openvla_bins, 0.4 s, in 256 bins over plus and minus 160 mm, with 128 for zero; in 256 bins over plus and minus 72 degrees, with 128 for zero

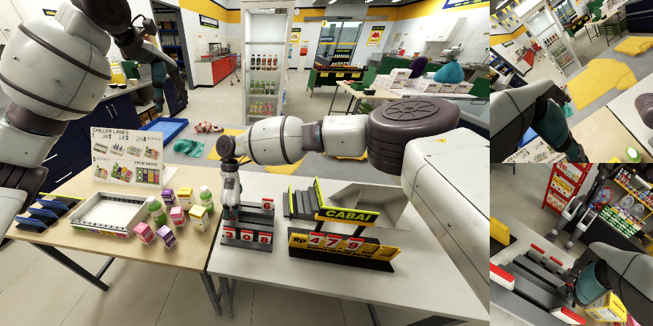R -42 188 639, 0 76 65, -14 65 -75, 5, tips 22 43 153, 30 68 154, 6 68 154. L -244 -210 552, 0 80 60, -22 59 -78, 119, tips 22 14 152, 30 -130 154, 6 -130 154. Base. Camera 642, 0 -80 -60

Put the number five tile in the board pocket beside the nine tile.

128 122 123 128 128 128 0 128 134 126 128 123 126 128 126 127 128 128 128 128 128 128 255 128 128 128 128 128 128 128 128 128 128 128 128
